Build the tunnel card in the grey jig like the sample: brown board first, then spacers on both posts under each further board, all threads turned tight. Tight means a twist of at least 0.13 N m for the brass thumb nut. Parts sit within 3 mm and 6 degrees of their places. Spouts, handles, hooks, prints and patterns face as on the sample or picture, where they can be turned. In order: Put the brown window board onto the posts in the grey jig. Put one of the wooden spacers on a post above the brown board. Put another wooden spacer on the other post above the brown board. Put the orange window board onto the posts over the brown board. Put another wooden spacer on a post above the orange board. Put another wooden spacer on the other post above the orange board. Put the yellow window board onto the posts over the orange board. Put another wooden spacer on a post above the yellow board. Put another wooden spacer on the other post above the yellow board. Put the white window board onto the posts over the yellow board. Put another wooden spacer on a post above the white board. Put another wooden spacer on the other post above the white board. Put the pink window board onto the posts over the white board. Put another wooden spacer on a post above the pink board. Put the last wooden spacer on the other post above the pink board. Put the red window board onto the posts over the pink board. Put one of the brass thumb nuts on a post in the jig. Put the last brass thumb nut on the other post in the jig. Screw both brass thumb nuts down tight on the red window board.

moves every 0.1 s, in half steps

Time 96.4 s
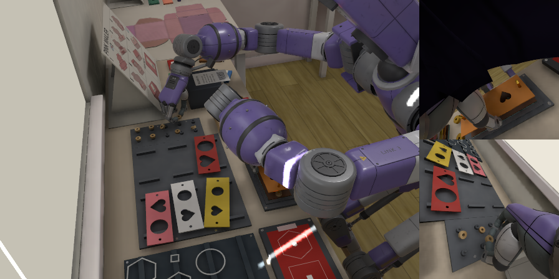C539 R466676488500600500445500416004t517533606i518560608m506543569r490541561e541640544 L529671427500600497402500480037t515490625i515420626m506456569r490459561e543627367

R539436451500482500500 L500526500t500501500i500499500
R556452428500476500500 L500516500t500502500i500498500
R569470410500472498500e486492487 Lt500502500i500498500
R577488405500468498500e483496482 L500494498t500503500i500497500
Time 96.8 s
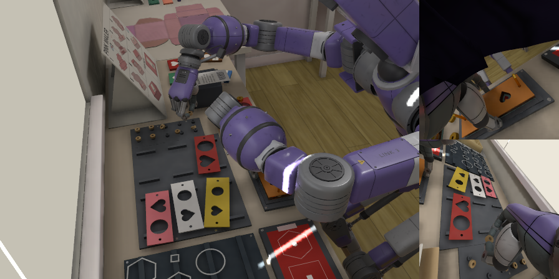C539 R478664473500600500460500408004t517533606i518560608m506543569r490541561e539637542 L529676427501600497402500480039t515491625i514418626m506456569r490459561e543629367

R577496403498468500500e482506478 L501484494500496500500t500505500i500493500m500500502r500500502
R577500403498468500500e477508471 L500466480500486500500t500503500i500495500m500500503r500501503
R577502403500468498500e471508461 L498448459500474500500t500501500m500500504r500501503
R580500400500466498500e465504452 L498438430502456500500r500500502
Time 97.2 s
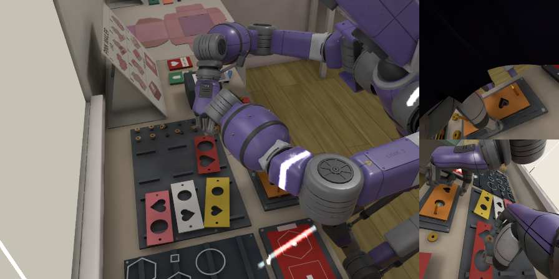C539 R493663455500600500481500402004t517533606i518560608m506543569r490541561e533638535 L529671423501600497404500473046t515495625i514412626m506456572r490460564e545625361

R579500402500466500500 L497438405502440500500r500500502
R580500400498468500500 L497450387500430500500m500500501e584476391
R580500400498468500500 L498466381500424500500e597486393
R577500403500468500500 L498486381502426500500e603498407
